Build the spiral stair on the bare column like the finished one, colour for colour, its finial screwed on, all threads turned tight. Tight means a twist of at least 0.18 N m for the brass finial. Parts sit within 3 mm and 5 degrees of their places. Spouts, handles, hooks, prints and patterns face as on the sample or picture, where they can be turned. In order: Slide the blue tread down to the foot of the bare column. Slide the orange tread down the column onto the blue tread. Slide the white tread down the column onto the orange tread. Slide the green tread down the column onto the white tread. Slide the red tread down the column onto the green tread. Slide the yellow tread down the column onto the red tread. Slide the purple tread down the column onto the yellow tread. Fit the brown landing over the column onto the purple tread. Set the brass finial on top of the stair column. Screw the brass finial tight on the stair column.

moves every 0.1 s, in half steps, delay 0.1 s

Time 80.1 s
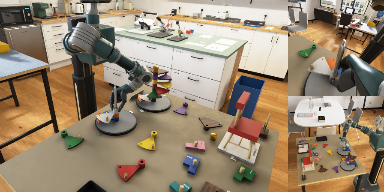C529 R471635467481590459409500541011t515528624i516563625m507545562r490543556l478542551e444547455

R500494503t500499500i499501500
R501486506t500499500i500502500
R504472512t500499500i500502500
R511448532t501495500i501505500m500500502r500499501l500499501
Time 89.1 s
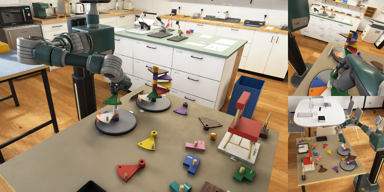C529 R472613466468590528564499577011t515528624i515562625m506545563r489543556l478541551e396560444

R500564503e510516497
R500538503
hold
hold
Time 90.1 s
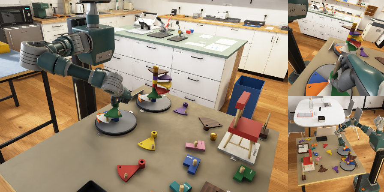C529 R472625466468591528564499577011t515528624i515562625m506545563r489543556l478541551e397562444

hold
R500498503
R500500503
R500506503
R500512503500502500500
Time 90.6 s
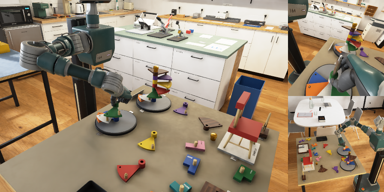C529 R472626466468591528564499577011t515528624i515562625m506545563r489543556l478541551e397562444

R499514502
R499512502500504500500
hold
hold
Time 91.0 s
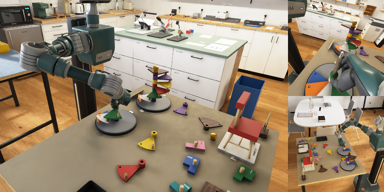C529 R472628466469590529565498576011t515528624i515562625m506545563r489543556l478541551e397563443

hold
Rt502519494i503481493
R502498501t499500500i500499500
Rt500499500i500501500
R500496503t500499500i500501500
R502486501t500499500i500501500
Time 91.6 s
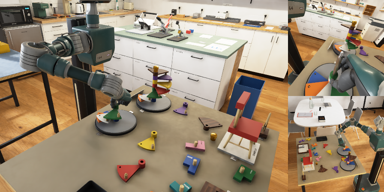C529 R472628465469590529565498576014t515525624i515564625m506545563r489543556l478541551e397563443

R508470496t500498500i500502500
R527442480t500493500i500509500m500499504r500499504l500500502
R543424464500494500500t500489500i500514500l500499503
R541430453500474500500t500489500i500514500m500500506r500498507l501498506
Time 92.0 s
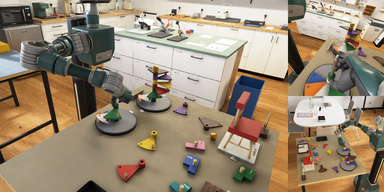C529 R476620462469591529565498576021t515521624i515571625m506544565r490542558l478541552e401560444

R526452450499454502500m500500506
R511474454499440502500m500500506r500501503l500500503
R498486462500434500500m500500504r500500502l500500502e585492511
R491494464500432500500m500500503r500500502
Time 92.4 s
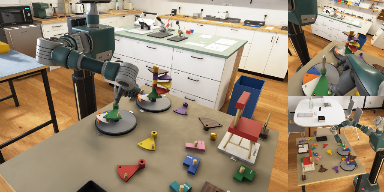C529 R480611451461591517537498593036t515512624i515582625m506543572r490541563l478540557e419557445

R488494465499432502500
R490496466497432500500r500499501l501500501e563488518
R490496466497432500500r500499501e565454529
R490492466499432502500e564438538
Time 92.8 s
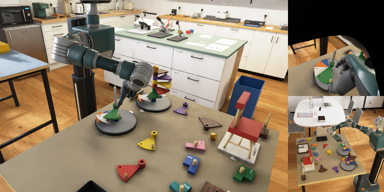C529 R478610443459591497490499599036t515511624i515582625m506543574r490540566l479539559e432553449

R489490463499434502500e554444538
R489492463500434500500e535464527
R487494464500432500500e516476516
R487494464500432500500
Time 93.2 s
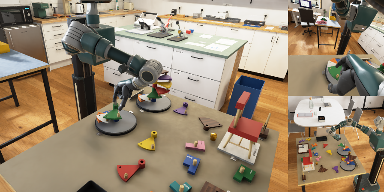C529 R477609434464591478446499584036t515511624i515582625m506543574r490540566l479539559e439544454

R489496463498432499500
R495498462498432499500
R503504461499432502500
R516510457499434502500
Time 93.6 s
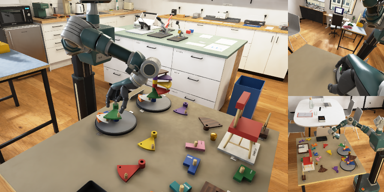C529 R475609425480591464413500549036t515511624i515582625m506543574r490540566l479539559e436540455

R525516454500434500500
R539526452500434500500e500518493
R549532449500434500500e499536484
R555538446498434499500e498546482
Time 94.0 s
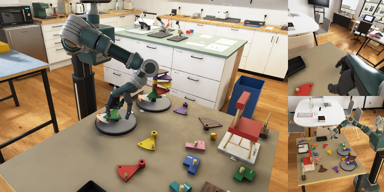C529 R482614414498591459400499503036t515511624i515582625m506543574r490540566l479539559e436543453

R558540445498434499500e489550480
R556542449498432499500e483560476
R552544451500432497500e472562473
R544552455500434497500e469552478
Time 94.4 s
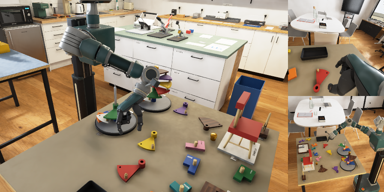C529 R495622403518591463410500457036t515511624i515582625m506543574r490540566l479539559e433554449

R534558463498434499500e469544481
R526566474498436499500e459548481
R514568483501440498500e454546482
R506556492501454498500
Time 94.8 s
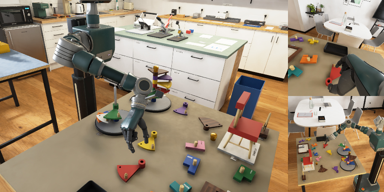C529 R503634396533591474438500421036t515511624i515582625m506543574r490540566l479539559e425563445

R502538497500468497500
R500518503
R498506503
R498500503500500500500
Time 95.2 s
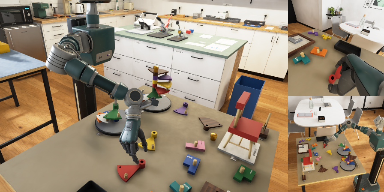C529 R504641395538591481455501411036t515511624i515582625m506543574r490540566l479539559e422565444

hold
hold
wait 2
R500514503501500498500t500505500i500495500
R502532501
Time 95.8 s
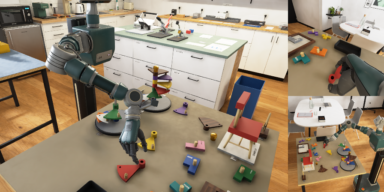C529 R504642395538591482455501411036t515511624i515582625m506543574r490540566l479539559e422566444

R502542501t500505500i500495500
R502538501t500504500i500495500
R500524503t500504500i500495500
Ri500495500
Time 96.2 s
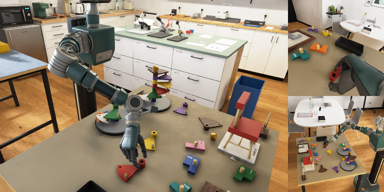C529 R504650395538591482455502411026t515518624i515575625m506543574r490540566l479539559e424570444

Rt500504500i500495500
Ri500495500
Rt500504500i500495500
Rt500504500i500495500
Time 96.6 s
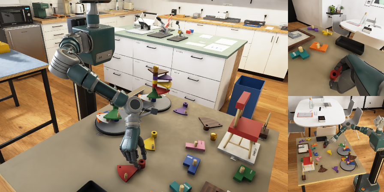C529 R504650395538591482455502411019t515522624i515569626m506543574r490540566l479539559e424570444

Rt500504500i500495500
Rt500504500i500494500
Rt500504500i500499499
Rt500506499i501492498
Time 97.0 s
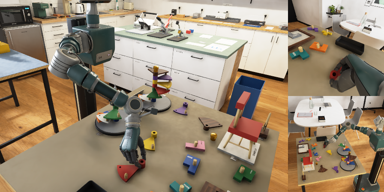C529 R504650395538591482455502411013t515525624i515564626m506543574r490540566l479539559e424570444

R499498504t502520494i504478492m500500497r500501498l500500498
Rt503533487i506466484r500500497
Rt504537484i507464481m500500497r500500497l501500497
Rt504537483i506463480m500500497r500500497
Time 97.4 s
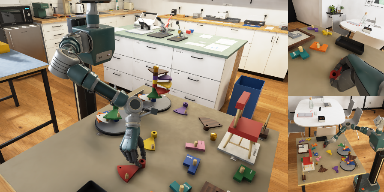C529 R504650395538591482455502411010t515528624i516562625m506544571r490540563l479539557e424570444

Rm500500497r500500497l501501498
Rm500500497r500500497l500500498
Rm500500497r500500497l500500498
hold
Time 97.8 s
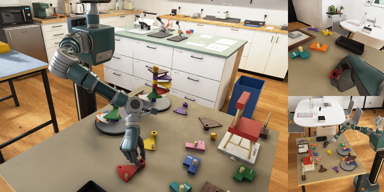C529 R504650395538591482455502411010t515528624i516563625m507544567r490540559l479540554e424570444

Rt505536484m500500497r500501497l500501498
hold
Rm500500497l500501498
R499494502
R498480503m500501498r500501499l500501499
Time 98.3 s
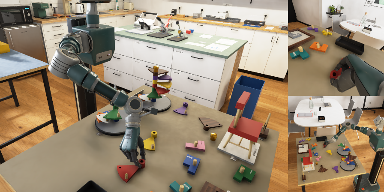C529 R504650395538591482455502411010t515528624i516563625m507544564r490541557l478541552e424570444

R498460506500498500500
R492432519500484500500
R483412535500468500500t506536484r500502499
R471404555500454500500
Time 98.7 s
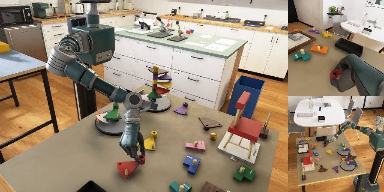C529 R503641397540591485461501408010t515528624i516563625m507545563r490542556l478542551e415564443

R464408572500446500500
R462412581500442500500
R463414584500440500500
R463414584500440500500e395496521
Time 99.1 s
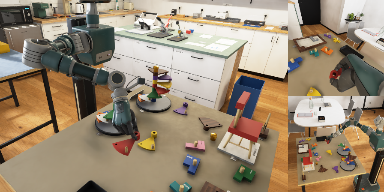C529 R496622412543590500498501400011t516528624i516562625m507545563r490543556l478542551e391560445

R463414584500440500500
R464414585500440500500
R464416585500440500500
R462418586502438501500
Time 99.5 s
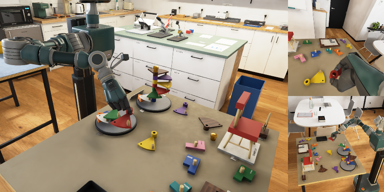C529 R488604429539590517539500408011t516528624i516562625m507545563r490543556l478542551e374562450

R462424588502438501500
R460444594500438500500
R459468600500438500500
R457492599502442501500
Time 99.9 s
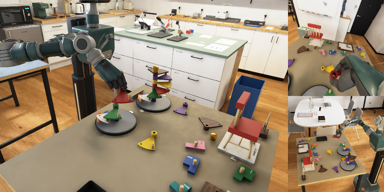C529 R479591448528591531574500433011t516528624i516562625m507545563r490543556l478542551e365567454

R461506590502450501500
R472510568503464500500
R483508545502478501500
R492504521502490501500
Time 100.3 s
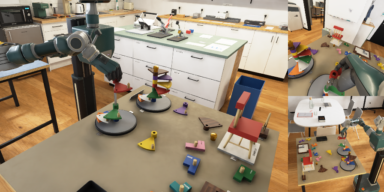C529 R471592464518591539591500459011t516528624i516562625m507545563r490543556l478542551e360570456

hold
R499498504
hold
R500500503500498500500
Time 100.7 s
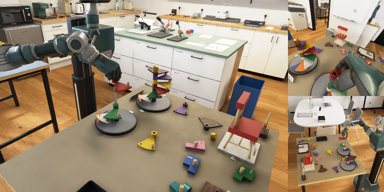C529 R471592465516590539592500462011t516528624i516562625m507545563r490543556l478542551e360571456

R502506501498494499500
R501514498498490499500
R500524500498492499500
R500536503
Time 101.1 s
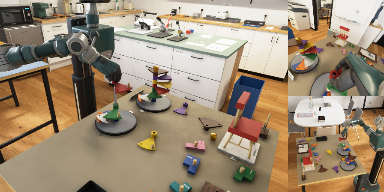C529 R471595465515591540594499467011t516528624i516562625m507545563r490543556l478542551e360571456

R499546504
R500554503
R500572503t503537484i507463481
R499586502
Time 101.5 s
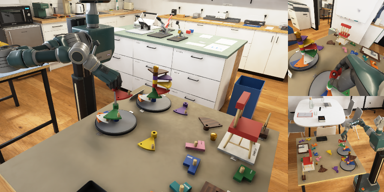C529 R471607465515591540594499467011t516528624i516562625m507545563r490543556l478542551e359573457

R499576502
R499556502
R500528503
R500508503
